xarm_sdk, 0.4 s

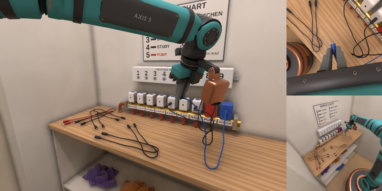R 637 -345 223, 30 29 -91, 81 -58 8, 12. Camera 80 -456 366, 88 41 -25, 42 -91 -2
arm.set_servo_cartesian([637.3, -344.5, 223.2, 174.8, -23.8, 56.6])
arm.set_gripper_position(90)

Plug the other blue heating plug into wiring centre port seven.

arm.set_servo_cartesian([748.7, -359.5, 271.6, 179.0, -28.2, 6.2])
arm.set_gripper_position(0)
